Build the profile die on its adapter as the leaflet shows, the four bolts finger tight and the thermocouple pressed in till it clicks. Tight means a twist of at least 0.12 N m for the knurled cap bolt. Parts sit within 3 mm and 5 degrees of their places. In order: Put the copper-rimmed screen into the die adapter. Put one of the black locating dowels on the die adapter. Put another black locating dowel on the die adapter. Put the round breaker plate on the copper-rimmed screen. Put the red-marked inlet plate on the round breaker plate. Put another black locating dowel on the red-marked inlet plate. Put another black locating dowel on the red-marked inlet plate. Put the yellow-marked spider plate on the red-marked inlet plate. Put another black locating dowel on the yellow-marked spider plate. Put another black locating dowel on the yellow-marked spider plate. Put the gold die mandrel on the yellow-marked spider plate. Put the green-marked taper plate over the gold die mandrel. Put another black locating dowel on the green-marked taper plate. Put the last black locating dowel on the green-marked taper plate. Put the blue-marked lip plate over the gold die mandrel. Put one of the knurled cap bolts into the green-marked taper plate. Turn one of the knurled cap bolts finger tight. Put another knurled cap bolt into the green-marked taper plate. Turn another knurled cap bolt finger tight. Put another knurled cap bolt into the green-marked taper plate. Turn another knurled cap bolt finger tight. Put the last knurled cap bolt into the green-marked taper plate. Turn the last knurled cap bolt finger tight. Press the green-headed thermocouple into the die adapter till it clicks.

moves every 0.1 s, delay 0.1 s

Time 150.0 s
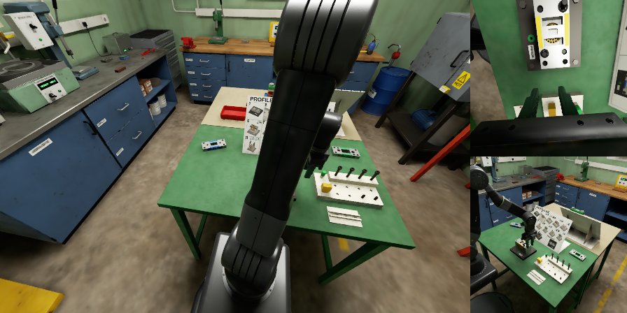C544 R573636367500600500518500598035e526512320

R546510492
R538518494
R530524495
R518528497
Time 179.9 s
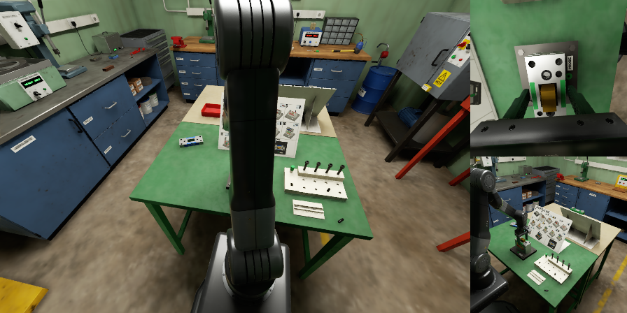C544 R513643384500600500482500402068e504513326

R500500499
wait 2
R501498499
R502490499
R506480498
R520472494
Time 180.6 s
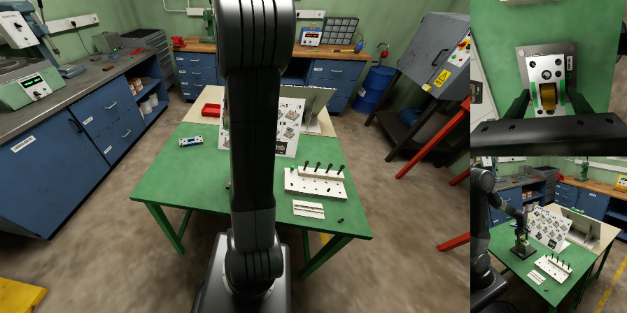C544 R513641384500600500483500402068e504512324

R536471490
R549481488
R556494487
R559505486
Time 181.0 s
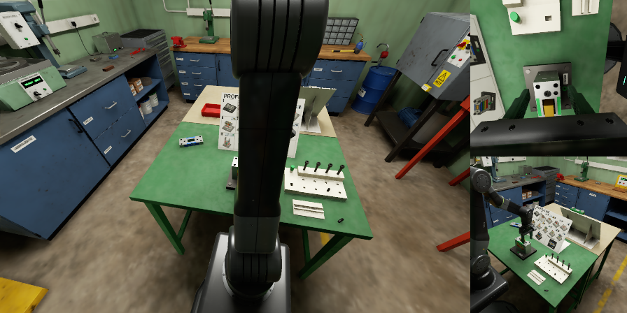C544 R530630380500600500483500402068e510509315

R558511486
R557514486
R557516487
R557518486
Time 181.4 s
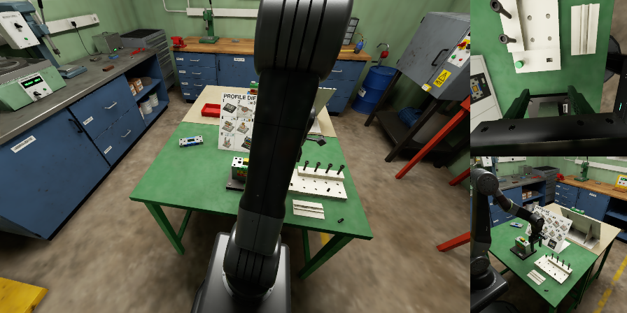C544 R555635374499600500482500402068e519510319

R557519486
R557519486
R556519486
R555518487
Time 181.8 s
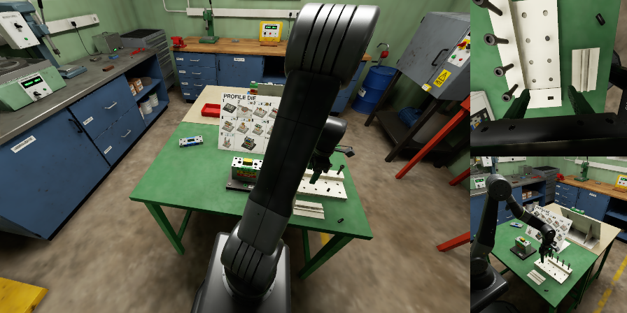C544 R580643368499600500482500402068e532515326

R552517488
R537517491
R519515494
R507509498
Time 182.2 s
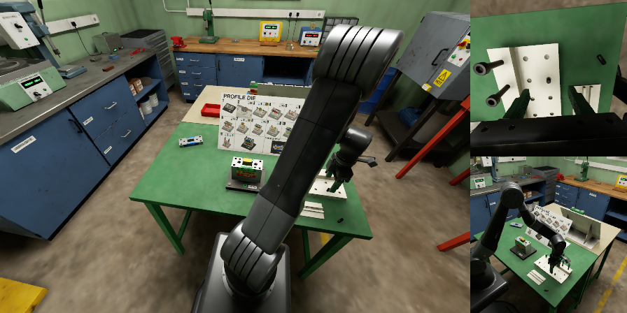C544 R599651364499600500482500402068e547522330

hold
hold
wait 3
R498499499
hold
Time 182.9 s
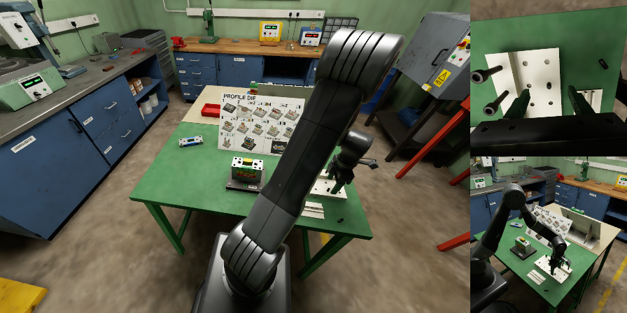C544 R600652364500600500482500402068e549523331

hold
hold
R498508499500500500460
R498517499500500500460
R499519499500500500460
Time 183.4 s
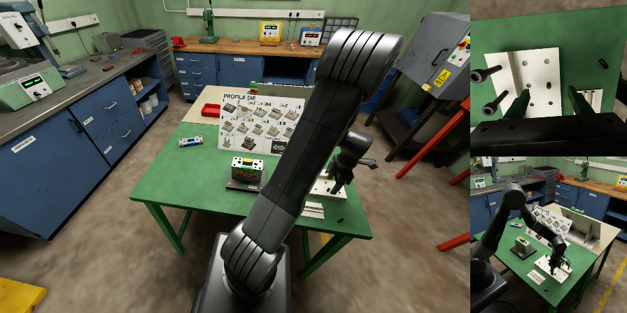C544 R600652364500600500483500402068e549524332

R499515500
R499509499500500500475
hold
hold
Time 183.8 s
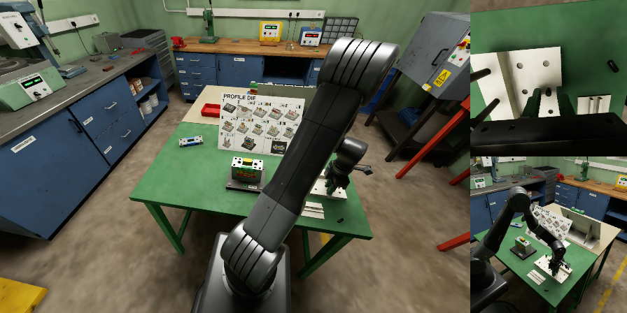C544 R600660364500600500483500402028e553527335

hold
hold
hold
R499499500500500500478
hold
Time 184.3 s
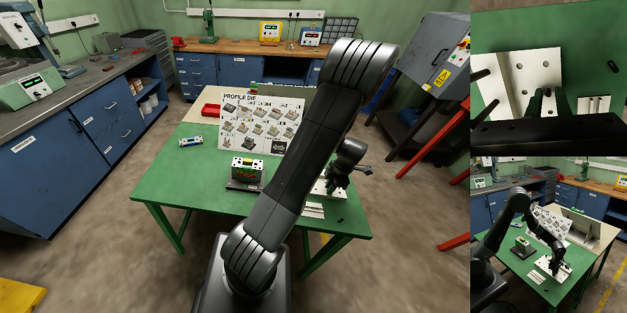C544 R600661364500600500482500402022e553527336

hold
hold
R499493499
R498483499
R489471503
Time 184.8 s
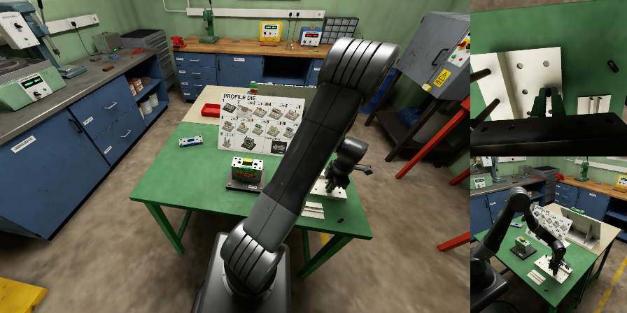C544 R600660364500600500482500402009e552527335

R474461510
R462457516
R455458518
R453460519
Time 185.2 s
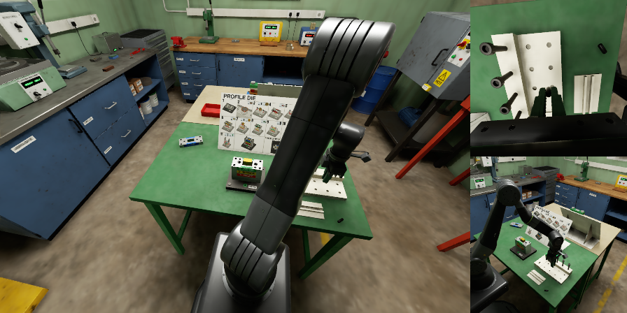C544 R593647367500600500482500402009e540518328

R453460520
R453460520
R453460520
R453460519
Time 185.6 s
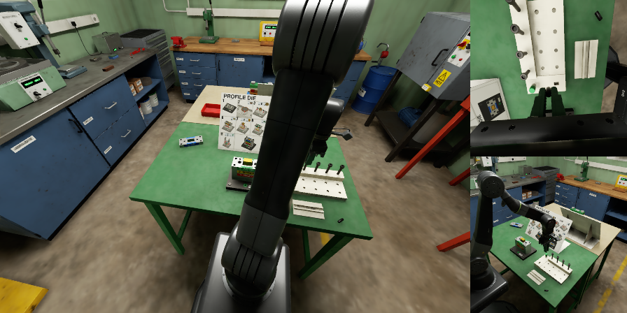C544 R570627377500600500483500402009e525511319

R453460519501501501500
R453459518
R452460517
R451460513
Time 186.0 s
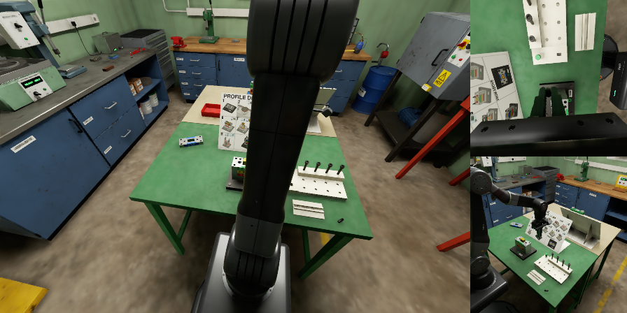C544 R550609385500600501482501402009e515508310

R450461506
R447468500
R442480496
R445501495
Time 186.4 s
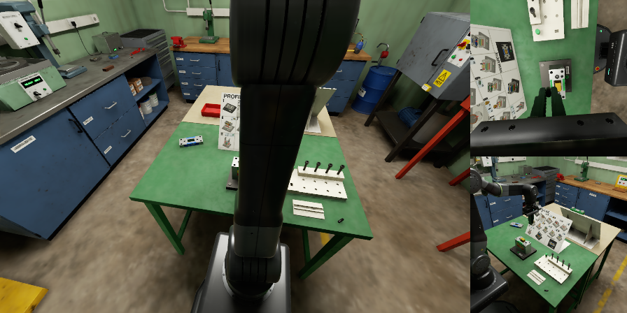C544 R528593388500600501482501402009e510506302

R453528495
R466549497
R478559498
R488562499
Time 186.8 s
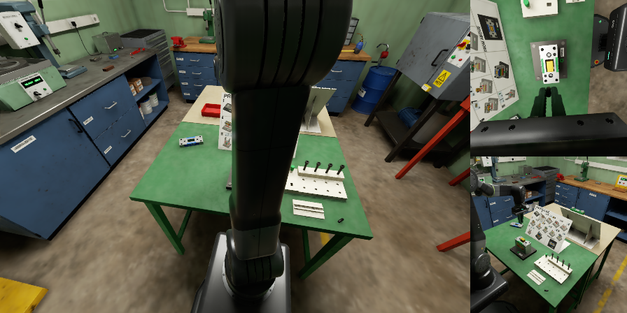C544 R507602387500600500482500402009e507506302

R493562499
R497553499
R499538499
R500522499
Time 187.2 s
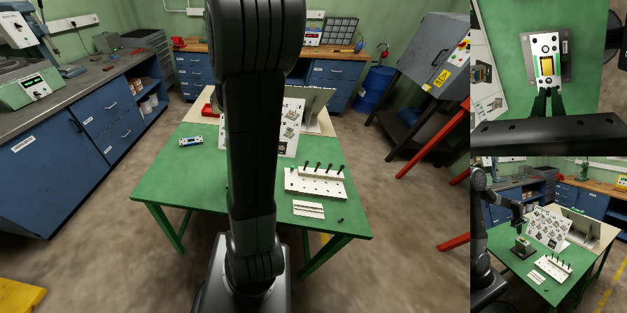C544 R503628386500600500482500402009e503509316

R500509499
hold
hold
hold
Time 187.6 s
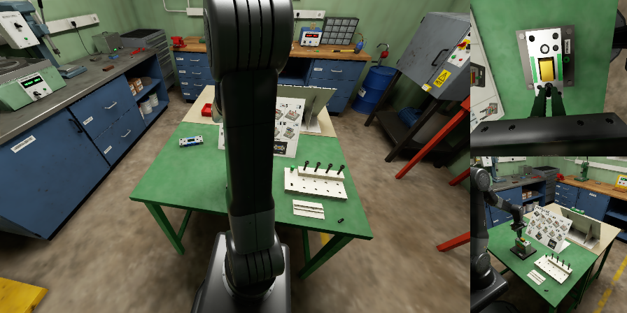C544 R503634386499600500482500402009e502511320

hold
R501500499
R502500499
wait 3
R500504499
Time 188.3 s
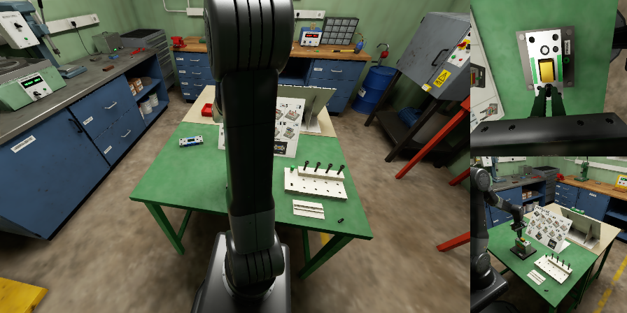C544 R504634386499600500482500402009e502511320

R500508499
R500510499
R500509499
R500505499
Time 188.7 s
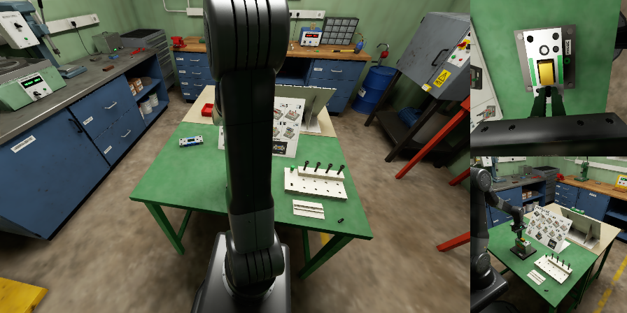C544 R504637386499600500482500402009e502511322

hold
hold
R500501499500500500514
hold
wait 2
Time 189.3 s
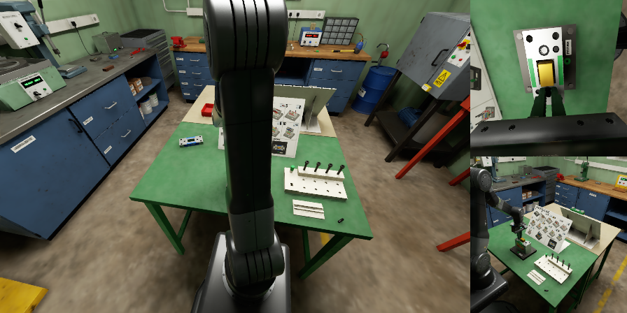C544 R504639386500600501482500402010e501512323

R500500500
hold
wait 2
R501489499
R502476500
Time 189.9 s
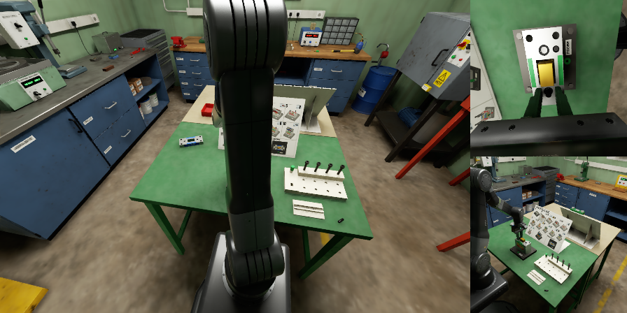C544 R504639386500600500482500402023e501512323

R504460500500499501500
R508449500500498502500
R518445501501497503500
R529450502501496505500
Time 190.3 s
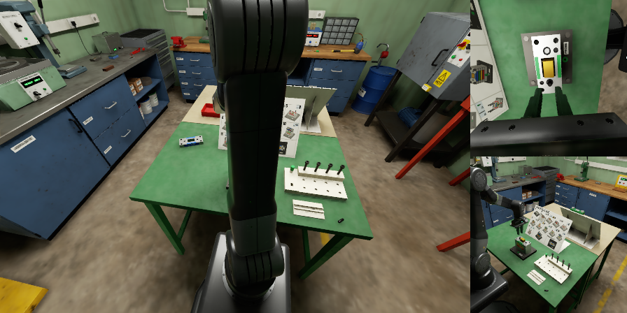C544 R505623386498600501483500401023e505508312

R542467503500493509500
R552486505500491511500
R555505503500491512500
R553518498500491512500
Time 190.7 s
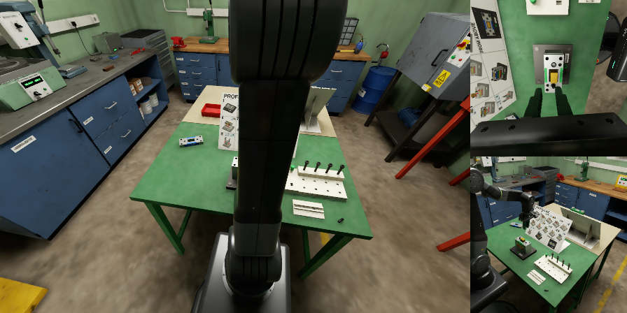C544 R519608388488599502491501400023e511507308

R550525486500491512500
R547526475499491512500
R544526468499491511500
R543526466499491511500
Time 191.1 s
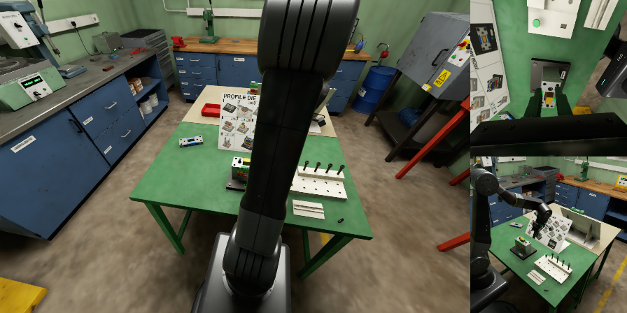C544 R545617383467594498507500400023e522511318

R542525464498491511500
R541524464497491511500
R541524464497491511500
R541525463497491511500
